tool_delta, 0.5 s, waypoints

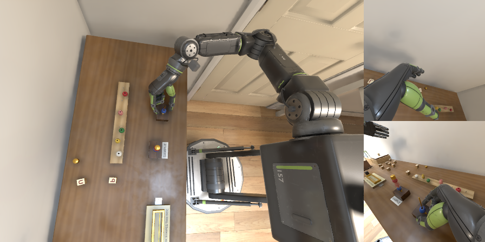R 68 616 190, 21 71 -67, -95 0 -31, 18, tips 15 23 125, 15 70 126, 7 42 71, -10 40 62, -22 40 56. L -102 403 -213, -4 30 95, 97 -24 11, 96, tips 15 12 123, 21 -106 124, 4 -106 125, -13 -107 122, -28 -104 102. Camera 662, 21 95 23, 98 -21 0

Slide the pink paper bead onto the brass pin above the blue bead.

R481560450491499509499t500500500i500500500m500501503r500500504l500500503 L500500500
